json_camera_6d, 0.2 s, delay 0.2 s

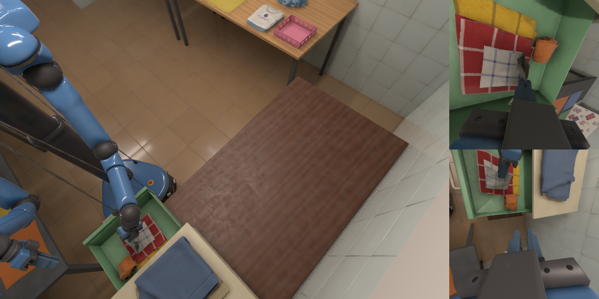R -614 405 822, 53 57 62, 65 18 -73, 16. L -439 411 1066, -28 69 66, -66 37 -66, 2. Base. Camera 1232, -8 -42 -90
{"right": {"position": [-0.614, 0.405, 0.822], "rotation": [0.535, -0.798, 0.279, 0.654, 0.182, -0.734], "gripper": 0.016}, "left": {"position": [-0.439, 0.411, 1.066], "rotation": [0.701, 0.620, -0.354, -0.656, 0.365, -0.660], "gripper": 0.002}, "base": [0.000, 0.000, 0.000]}

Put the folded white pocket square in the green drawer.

{"right": {"position": [-0.614, 0.405, 0.822], "rotation": [0.535, -0.798, 0.279, 0.654, 0.182, -0.734], "gripper": 0.016}, "left": {"position": [-0.421, 0.405, 1.089], "rotation": [0.700, 0.620, -0.354, -0.662, 0.379, -0.646], "gripper": 0.000}, "base": [0.000, 0.000, 0.000]}
